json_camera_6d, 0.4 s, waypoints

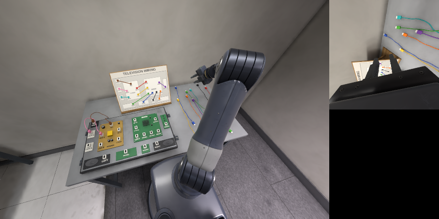R 213 -218 794, -44 2 90, 58 77 26, 32. Base. Head -15 51. Camera 722, 0 -63 -78
{"arm": {"position": [0.213, -0.218, 0.794], "rotation": [0.688, -0.635, 0.351, 0.578, 0.772, 0.264], "gripper": 0.032}, "base": [0.000, 0.000, 0.000], "head": [-0.262, 0.889]}

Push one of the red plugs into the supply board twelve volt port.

{"arm": {"position": [0.269, -0.245, 0.817], "rotation": [0.927, -0.221, 0.304, 0.183, 0.972, 0.149], "gripper": 0.032}, "base": [0.000, 0.000, 0.000], "head": [-0.261, 0.888]}
